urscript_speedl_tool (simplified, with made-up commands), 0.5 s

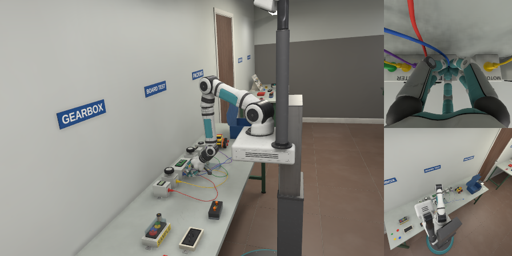R -89 798 1682, -66 71 26, -75 -57 -34, 4, tips 0 -11 145, 13 -1 146, 6 8 144, -6 7 143, -6 -4 143. Base. Camera 843, -2 28 96, 100 8 0

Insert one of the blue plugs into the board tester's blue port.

speedl(in_tool([-0.007, 0.007, 0.007, 0.00, 0.00, 0.00]), a=5)
rq_move(255)
set_thumb([0.000, 0.000, 0.000])
set_index([0.000, 0.000, 0.000])
set_middle([0.001, 0.001, 0.002])
set_ring([0.000, 0.000, 0.000])
set_little([0.000, 0.000, 0.000])
set_base([0.000, 0.000, 0.000])
